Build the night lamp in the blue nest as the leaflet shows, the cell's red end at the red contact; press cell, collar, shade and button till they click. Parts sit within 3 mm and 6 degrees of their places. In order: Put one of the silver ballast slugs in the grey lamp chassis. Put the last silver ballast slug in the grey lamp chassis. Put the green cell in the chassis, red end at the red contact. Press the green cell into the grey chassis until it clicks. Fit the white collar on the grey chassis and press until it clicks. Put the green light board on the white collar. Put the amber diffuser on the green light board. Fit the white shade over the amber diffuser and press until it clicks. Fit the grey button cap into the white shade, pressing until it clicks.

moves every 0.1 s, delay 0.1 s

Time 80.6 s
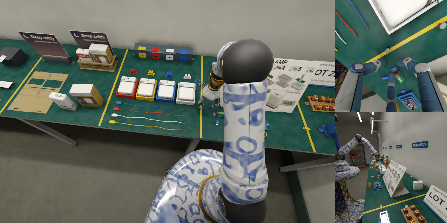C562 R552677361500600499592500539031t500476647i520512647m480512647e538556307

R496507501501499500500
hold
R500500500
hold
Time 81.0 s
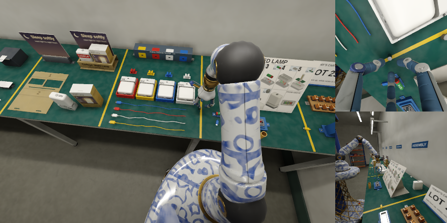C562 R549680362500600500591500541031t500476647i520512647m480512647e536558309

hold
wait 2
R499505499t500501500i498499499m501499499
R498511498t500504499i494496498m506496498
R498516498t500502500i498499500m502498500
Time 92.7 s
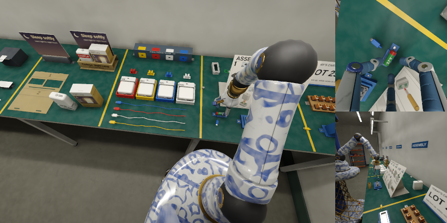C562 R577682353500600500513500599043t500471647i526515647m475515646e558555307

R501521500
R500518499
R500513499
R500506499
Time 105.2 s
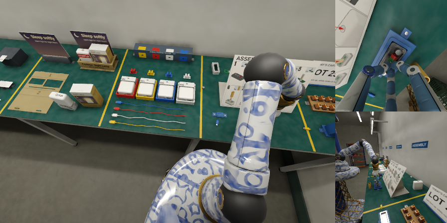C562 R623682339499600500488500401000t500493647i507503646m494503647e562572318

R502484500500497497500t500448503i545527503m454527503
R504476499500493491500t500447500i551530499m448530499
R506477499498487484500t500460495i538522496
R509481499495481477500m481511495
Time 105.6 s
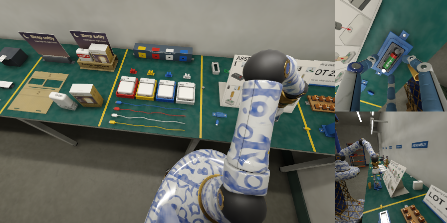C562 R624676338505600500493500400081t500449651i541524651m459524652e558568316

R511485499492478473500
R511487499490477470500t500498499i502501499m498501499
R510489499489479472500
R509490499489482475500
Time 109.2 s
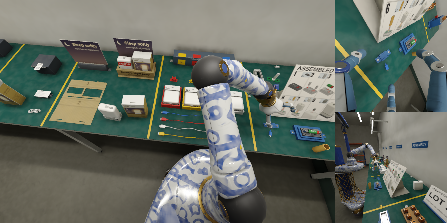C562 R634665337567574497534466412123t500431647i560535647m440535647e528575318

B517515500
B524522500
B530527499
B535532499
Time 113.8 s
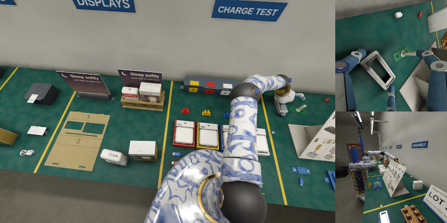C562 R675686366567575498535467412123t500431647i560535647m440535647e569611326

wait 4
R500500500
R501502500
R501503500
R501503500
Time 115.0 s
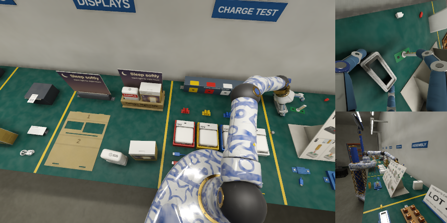C562 R676687366567574499535468412122t500431647i560535647m440535647e570612327

hold
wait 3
Rm505497501
Rm507496501
Rm507496501
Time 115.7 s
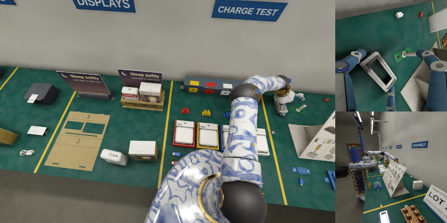C562 R676687366567575499535467412121t500431647i560535647m442533647e570612326

Rt500504500m507496501
Rt500511502m507496501
Rt500510502m507496501
Rm507495501
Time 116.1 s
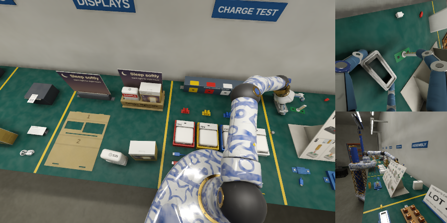C562 R676687366567575499535467412113t500435647i560535647m449531648e570612326

hold
Rm506492501
Rm505493500
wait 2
R500490499
R498479498500499500500
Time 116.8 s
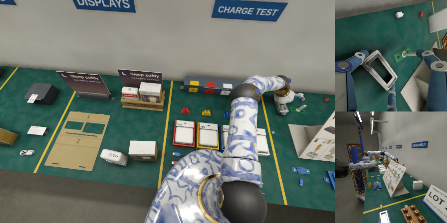C562 R676687366567575499535467412112t500436648i560535647m450532648e570612326

R491469493499494502500
R482466485498487504500
R470468475498477507500
R461475467498469508500
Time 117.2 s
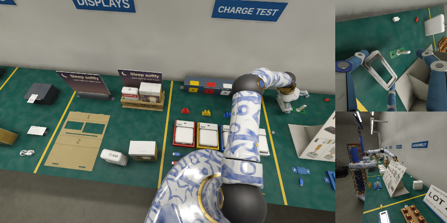C562 R672676363565576504544467416112t500436648i560535647m450532648e565596326

R459480467499465507500
R461482472501465505500
R464481475502466502500
R464480475504467499500e545464413
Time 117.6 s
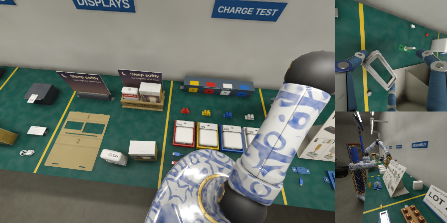C562 R655668350550581531580471447112t500436648i560535647m450532648e579557300

R464480474506469497500e533476420
R466482476506474497500
R471486478505481498500
R479491484503489499500
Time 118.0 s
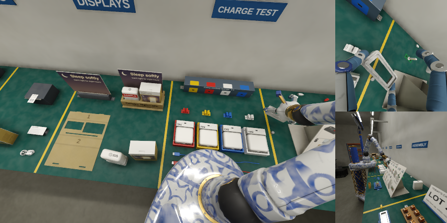C562 R639660340536576554593467484112t500436648i560535647m450532648e592545268

R487495490502495500500
R494499495
hold
R501500500
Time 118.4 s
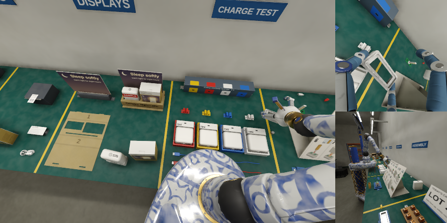C562 R633657335531574559594466493112t500436648i560535647m450532648e593542259

hold
hold
hold
B499499500
B495496500
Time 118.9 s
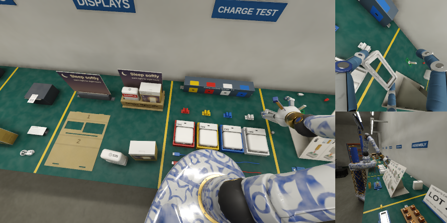C562 R633657335531574559594466493112t500436648i560535647m450532648e593543259

B490491500
B484486500
B479482500
B475478501
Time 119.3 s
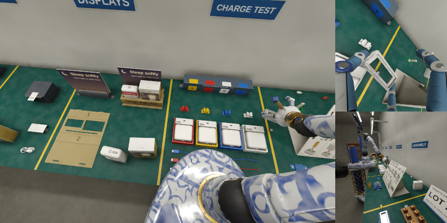C562 R633657335531574559594466493112t500436648i560535647m450532648e593543257

B471474501
B468472501
B466470500
B464468500
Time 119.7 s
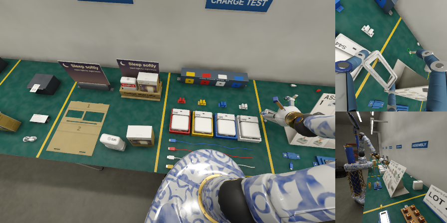C562 R633657335531574559594467493112t500436648i560535647m450532648e593543259

B462466501
B461466501
B461466501
B463468500
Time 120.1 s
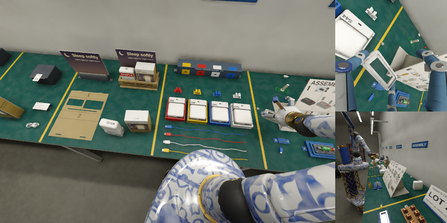C562 R633657335531574559594466493112t500436648i560535647m450532648e593543259

B464469500
B467470500
B469472501
B473476501
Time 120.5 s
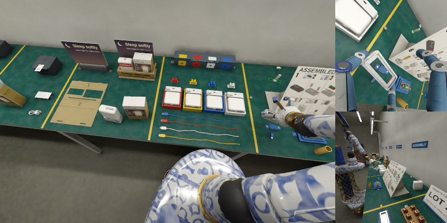C562 R633657335531574559594466493112t500436648i560535647m450532648e593543259

B477480501
B483485500
B487489500
B492493500
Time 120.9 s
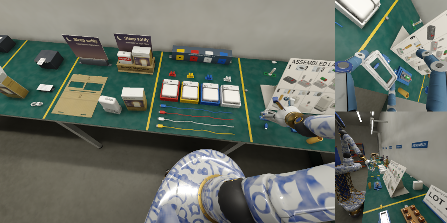C562 R633657335531574560594467493112t500436648i560535647m450532648e593543259

B497496500
B502494500
B506486500
B510475499
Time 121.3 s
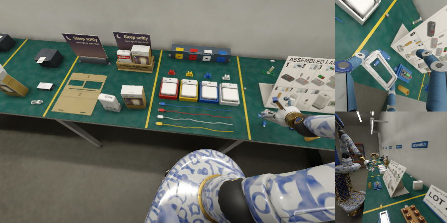C562 R633657335531574559594466493112t500436648i560535647m450532648e593543259

B515466498
B518458498
B521452499
B523445499
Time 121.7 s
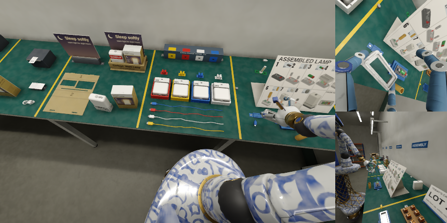C562 R633657335531574559594466493112t500436648i560535647m450532648e593543258

B525441498
B527437498
B527437498
B526438498
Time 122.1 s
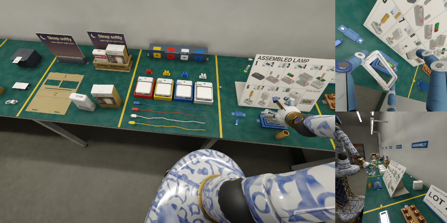C562 R633657335531574559594466493112t500436648i560535647m450532648e593543259

B526439498
B524444498
B522448498
B519455498
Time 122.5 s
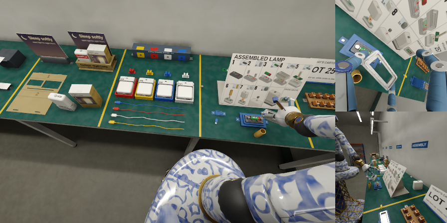C562 R633657335531574559594467493112t500436648i560535647m450532648e593543259

B516463499
B512471499
R498499500 B509480500
B504490500
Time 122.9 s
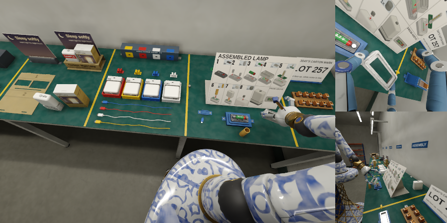C562 R633657335531574559594467493112t500436648i560535647m450532648e593543258

hold
hold
hold
hold
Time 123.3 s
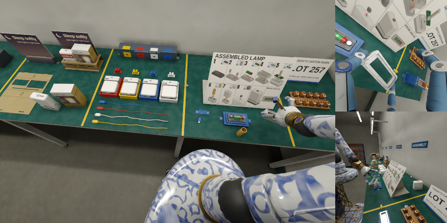C562 R633657335531574559594466493112t500436648i560535647m450532648e593542259

R505508500
R511518501
R519531502
R523540502500499500500
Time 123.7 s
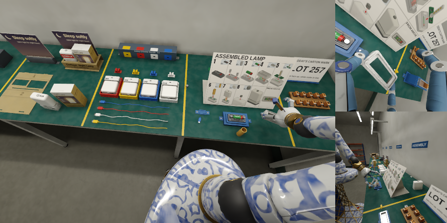C562 R634659335531574559594466493112t500436648i560535647m450532648e597545260

R520542502
R515538501
R507528500500500500500
R502518499
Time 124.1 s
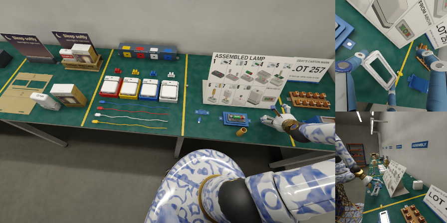C562 R643677336530574560594467494112t500436648i560535647m450532648e610559264

R501508499
R500503500
hold
hold
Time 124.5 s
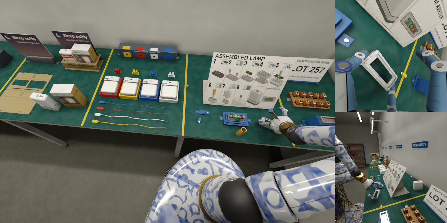C562 R644682336530574560594467494112t500436648i560535647m450532648e613563265

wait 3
R500500500
R500502500
R500504500
R500504500
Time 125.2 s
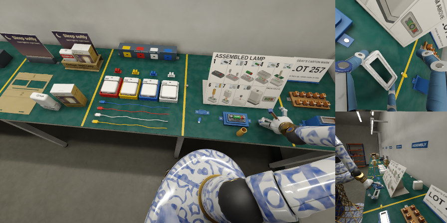C562 R644683336530574560594467494112t500436648i560535647m450532648e613563265

R500504500
R500504500
R500504500
R500504500
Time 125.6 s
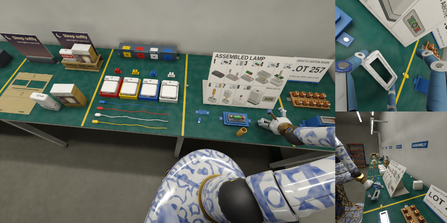C562 R644685336530574560594467494112t500436648i560535647m450532648e614565266

R500504500
R500504500
R500504500
R499504500
